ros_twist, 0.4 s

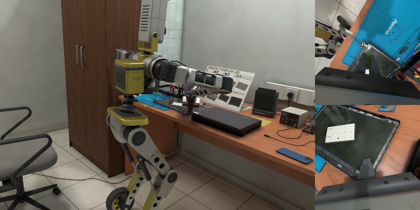R 407 46 772, 37 50 -78, 79 -61 -2, 0. L 299 319 871, -1 2 -100, 82 58 1, 10. Base. Camera -671 -1324 1320, 49 82 -29, 86 -50 4

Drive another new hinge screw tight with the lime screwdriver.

right_twist: {linear: {x: 0.000, y: 0.000, z: 0.000}, angular: {x: 0.00, y: 0.00, z: 0.00}}
right_gripper: {position: 0.000}
left_twist: {linear: {x: 0.000, y: -0.001, z: -0.002}, angular: {x: 0.03, y: -0.04, z: 2.26}}
left_gripper: {position: 0.000}
cmd_vel: {linear: {x: 0.000, y: 0.000}, angular: {z: 0.000}}
